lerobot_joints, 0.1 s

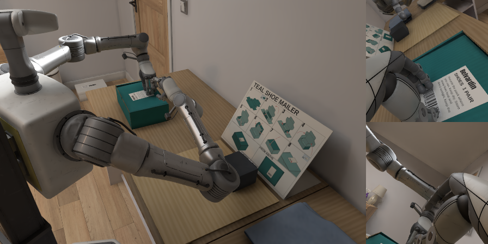R joints 40 40 -40 115 113 -16 -50, 587 52 230, 22 86 -47, 11 45 89, 31, tips 13 18 134, 17 83 136, 7 47 80, -11 43 71. L joints 76 45 -70 58 126 -86 -86, 698 228 115, -6 -1 -100, 36 93 -3, 35, tips 14 -25 134, 25 -76 135, 6 -77 135, -12 -77 132. Torso joints 701. Base. Camera -235 -761 857, 64 51 -57, 62 -78 0
{"right_j1.pos": 39.8, "right_j2.pos": 40.5, "right_j3.pos": -40.0, "right_j4.pos": 115.2, "right_j5.pos": 113.4, "right_j6.pos": -16.3, "right_j7.pos": -49.7, "right_grip.pos": 30, "right_thumb_x.pos": 13.2, "right_thumb_y.pos": 18.0, "right_thumb_z.pos": 134.1, "right_index_x.pos": 16.7, "right_index_y.pos": 83.4, "right_index_z.pos": 135.7, "right_middle_x.pos": 6.6, "right_middle_y.pos": 46.9, "right_middle_z.pos": 80.1, "right_ring_x.pos": -10.8, "right_ring_y.pos": 43.4, "right_ring_z.pos": 71.1, "left_j1.pos": 75.7, "left_j2.pos": 45.3, "left_j3.pos": -69.6, "left_j4.pos": 58.5, "left_j5.pos": 126.4, "left_j6.pos": -85.7, "left_j7.pos": -85.7, "left_grip.pos": 34, "left_thumb_x.pos": 14.5, "left_thumb_y.pos": -25.4, "left_thumb_z.pos": 133.6, "left_index_x.pos": 24.6, "left_index_y.pos": -76.1, "left_index_z.pos": 135.5, "left_middle_x.pos": 6.4, "left_middle_y.pos": -76.6, "left_middle_z.pos": 135.0, "left_ring_x.pos": -11.6, "left_ring_y.pos": -77.3, "left_ring_z.pos": 131.5, "t1.pos": 700.5, "forward.pos": 0.0, "left.pos": 0.0, "turn_left.pos": 0.0}

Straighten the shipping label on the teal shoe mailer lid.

{"right_j1.pos": 39.9, "right_j2.pos": 39.8, "right_j3.pos": -39.7, "right_j4.pos": 114.4, "right_j5.pos": 113.5, "right_j6.pos": -16.9, "right_j7.pos": -50.1, "right_grip.pos": 30, "right_thumb_x.pos": 12.9, "right_thumb_y.pos": 18.2, "right_thumb_z.pos": 134.1, "right_index_x.pos": 16.7, "right_index_y.pos": 83.4, "right_index_z.pos": 135.6, "right_middle_x.pos": 6.2, "right_middle_y.pos": 46.8, "right_middle_z.pos": 79.6, "right_ring_x.pos": -10.8, "right_ring_y.pos": 43.8, "right_ring_z.pos": 70.3, "left_j1.pos": 74.9, "left_j2.pos": 44.3, "left_j3.pos": -69.4, "left_j4.pos": 56.7, "left_j5.pos": 126.6, "left_j6.pos": -86.1, "left_j7.pos": -86.9, "left_grip.pos": 34, "left_thumb_x.pos": 14.4, "left_thumb_y.pos": -24.1, "left_thumb_z.pos": 134.4, "left_index_x.pos": 24.6, "left_index_y.pos": -76.2, "left_index_z.pos": 135.5, "left_middle_x.pos": 6.0, "left_middle_y.pos": -76.9, "left_middle_z.pos": 135.7, "left_ring_x.pos": -11.4, "left_ring_y.pos": -76.8, "left_ring_z.pos": 131.5, "t1.pos": 699.7, "forward.pos": 0.3, "left.pos": 0.1, "turn_left.pos": 0.0}
